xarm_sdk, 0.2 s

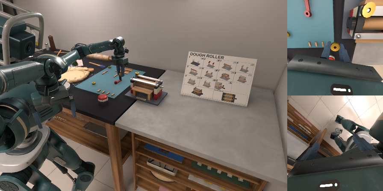R 199 -120 1133, 0 -1 -100, -84 -54 0, 110. L 384 450 1052, 0 0 -100, 74 -68 0, 27. Base. Camera 510 -673 1573, 2 85 -52, 100 -2 0
right.set_servo_cartesian([199.3, -120.3, 1133.1, 179.7, -0.2, -57.6])
right.set_gripper_position(850)
left.set_servo_cartesian([384.3, 449.7, 1051.7, 179.9, 0.0, 47.5])
left.set_gripper_position(206)
base.move(0.0, 0.0, 0.0)

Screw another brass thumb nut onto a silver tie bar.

right.set_servo_cartesian([199.3, -120.4, 1133.0, 179.7, -0.2, -57.6])
left.set_servo_cartesian([429.1, 440.8, 1059.7, 179.9, 0.0, 55.5])
left.set_gripper_position(2)
base.move(0.0, -0.1, 0.0)
